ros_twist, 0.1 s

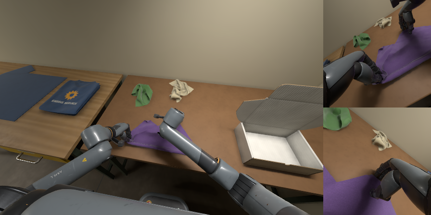R 537 -5 20, -1 1 -100, 97 -26 -1, 40, tips 17 18 123, 26 75 125, 6 75 125, -15 76 121. L 388 232 46, -2 -14 -99, -100 4 1, 0, tips 15 -37 125, 24 -51 125, 6 -51 126, -13 -48 121. Base. Head 9 49. Camera 127 12 625, 65 10 -75, 15 -99 0

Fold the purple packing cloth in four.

right_twist: {linear: {x: 0.001, y: 0.000, z: -0.016}, angular: {x: 0.00, y: 0.00, z: 0.00}}
right_gripper: {position: 0.040}
right_thumb: {thumb_x: 0.000, thumb_y: 0.000, thumb_z: 0.000}
right_index: {index_x: 0.000, index_y: 0.000, index_z: 0.000}
right_middle: {middle_x: 0.000, middle_y: 0.000, middle_z: 0.000}
right_ring: {ring_x: 0.000, ring_y: 0.000, ring_z: 0.000}
left_twist: {linear: {x: 0.000, y: 0.000, z: 0.000}, angular: {x: 0.00, y: 0.00, z: 0.00}}
left_gripper: {position: 0.000}
left_thumb: {thumb_x: 0.000, thumb_y: 0.000, thumb_z: 0.000}
left_index: {index_x: 0.000, index_y: 0.000, index_z: 0.000}
left_middle: {middle_x: 0.000, middle_y: 0.000, middle_z: 0.000}
left_ring: {ring_x: 0.000, ring_y: 0.000, ring_z: 0.000}
cmd_vel: {linear: {x: 0.000, y: 0.000}, angular: {z: 0.00}}
head: {pan: 0.00, tilt: 0.00}
